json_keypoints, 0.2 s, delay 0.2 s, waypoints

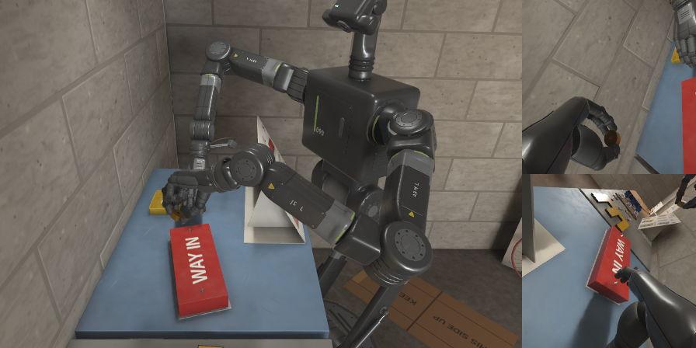R 391 -212 90, 13 -4 -99, 38 93 1, 96, tips 15 -31 112, 21 124 112, 4 125 113, -13 125 110, -29 119 90. L 541 97 282, 44 -10 -89, -43 85 -31, 18, tips 14 -29 124, 24 -61 125, 6 -63 124, -10 -43 56, -22 -42 51. Base. Camera 707 760 750, -42 -77 -49, -88 47 3
{"right": {"points": [375.5, -206.3, 209.4, 369.0, -265.4, 90.1, 412.8, -157.9, 90.9], "thumb": [15.1, -30.9, 111.6], "index": [21.1, 124.0, 111.8], "middle": [3.8, 124.7, 113.2], "ring": [-12.8, 124.8, 110.0], "little": [-28.7, 119.1, 90.3]}, "left": {"points": [488.5, 109.9, 389.6, 532.9, 113.6, 276.6, 549.0, 81.4, 288.2], "thumb": [13.8, -29.0, 124.2], "index": [23.6, -61.1, 124.8], "middle": [5.9, -62.8, 124.2], "ring": [-10.0, -43.0, 56.1], "little": [-22.1, -41.7, 50.7]}, "base": [0.0, 0.0, 0.000]}

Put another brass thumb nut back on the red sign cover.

{"right": {"points": [346.8, -259.3, 193.2, 364.9, -322.6, 77.3, 369.7, -206.8, 72.8], "thumb": [14.7, -31.8, 111.1], "index": [21.1, 124.1, 111.6], "middle": [3.8, 124.4, 113.8], "ring": [-12.7, 125.0, 109.9], "little": [-28.8, 119.7, 89.5]}, "left": {"points": [488.7, 109.8, 390.3, 535.4, 107.7, 279.1, 545.5, 87.6, 286.3], "thumb": [16.1, -48.3, 118.1], "index": [22.1, -51.9, 122.0], "middle": [5.6, -53.2, 119.7], "ring": [-10.2, -42.8, 56.0], "little": [-21.5, -41.9, 51.3]}, "base": [0.4, -0.5, 0.001]}
